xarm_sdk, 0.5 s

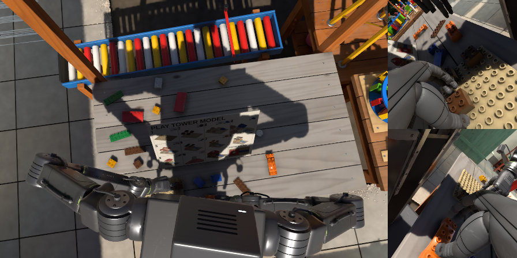R 76 -91 829, -1 1 -100, -18 98 1, 42, tips 13 12 104, 20 67 105, 5 67 105, -9 34 55, -18 33 50. L 120 151 790, -2 0 -100, -23 97 1, 42, tips 13 -12 104, 20 -67 105, 6 -66 105, -8 -33 54, -18 -33 48. Base. Camera 192 45 1933, 17 1 -98, 11 -99 1
right.set_servo_cartesian([76.3, -90.8, 828.7, 179.5, -0.3, -169.9])
right.set_gripper_position(446)
right.move_thumb(12.7, 11.8, 104.4)
right.move_index(19.9, 66.6, 105.4)
right.move_middle(5.2, 66.9, 104.8)
right.move_ring(-8.5, 33.7, 55.4)
right.move_little(-17.6, 33.0, 49.9)
left.set_servo_cartesian([119.7, 150.9, 790.3, 179.7, -1.3, -167.0])
left.set_gripper_position(448)
left.move_thumb(12.6, -11.5, 104.5)
left.move_index(20.1, -66.9, 105.1)
left.move_middle(5.6, -66.3, 104.9)
left.move_ring(-8.5, -32.9, 53.7)
left.move_little(-18.1, -33.1, 48.2)
base.move(0.0, 0.0, 0.0)

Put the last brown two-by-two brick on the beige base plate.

right.set_servo_cartesian([76.3, -90.9, 828.6, 179.5, -0.3, -169.9])
right.set_gripper_position(450)
right.move_thumb(12.8, 12.1, 104.4)
right.move_index(19.7, 67.3, 105.3)
right.move_ring(-8.6, 33.8, 54.8)
right.move_little(-17.4, 33.0, 50.1)
left.set_servo_cartesian([130.3, 170.4, 838.9, 177.0, -2.5, -178.6])
left.set_gripper_position(446)
left.move_thumb(12.6, -11.1, 104.5)
left.move_middle(5.6, -66.1, 104.8)
left.move_ring(-8.5, -34.1, 54.9)
left.move_little(-17.6, -32.5, 49.4)
base.move(-0.1, -0.1, 0.0)
